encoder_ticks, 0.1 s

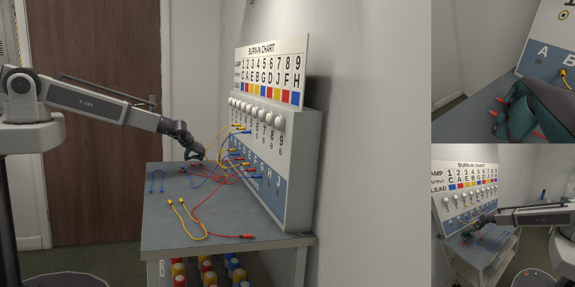R joints -8 71 105 39 -39 -21, 683 198 32, -9 41 -91, 97 24 1, 7, tips 18 29 104, 18 66 105, 6 37 87, -9 32 78, -18 32 70. Torso joints 700. Base. Camera 398 -1246 469, 26 94 -23, 97 -26 2
1959,2852,105,2490,1604,1806,7,18,29,104,18,66,105,6,37,87,-9,32,78,-18,32,70,700,0,0,2048

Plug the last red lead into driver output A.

1963,2835,114,2518,1602,1768,7,18,29,104,18,67,105,6,37,87,-9,32,78,-18,32,71,700,0,0,2048
